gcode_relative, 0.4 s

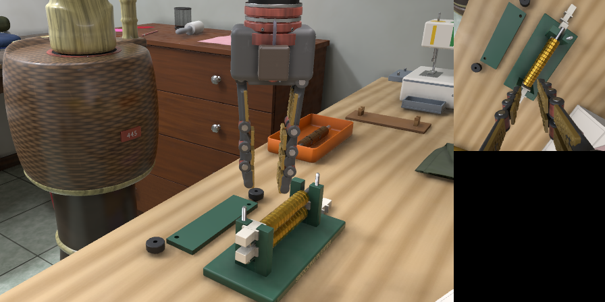R 759 -202 147, 0 0 -100, 77 63 0, 30. Camera 1055 -620 383, -61 70 -38, 75 66 1

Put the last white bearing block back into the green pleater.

G91 G1 X-6.2 Y82.2 Z2.8 A-0.1 B0.1 C43.7 S29.9
